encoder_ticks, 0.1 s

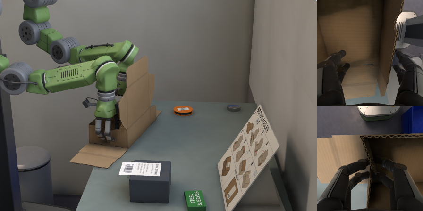R joints -11 -19 70 53 47 -130 -29, 479 -122 806, 1 0 -100, 5 100 0, 0, tips 18 -1 141, 18 14 144, -18 6 136, -18 -7 136. L joints -17 -15 74 44 58 -141 70, 453 64 818, -12 -3 -99, -99 6 12, 118, tips 18 69 147, 18 -65 147, -18 -61 148, -18 70 146. Torso joints 668. Base. Camera 1071 -1578 1519, -25 90 -35, 96 27 0
1925,1832,2849,2646,2583,569,1713,0,18,-1,141,18,14,144,-18,6,136,-18,-7,136,1849,1874,2887,2554,2709,449,2842,118,18,69,147,18,-65,147,-18,-61,148,-18,70,146,668,0,0,2048

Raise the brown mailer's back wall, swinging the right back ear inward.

1925,1842,2833,2639,2575,581,1708,0,19,3,139,18,4,141,-18,-5,131,-18,5,131,1973,1797,2936,2596,2789,435,2754,126,19,81,143,18,-81,143,-18,-80,143,-18,83,142,667,0,0,2048
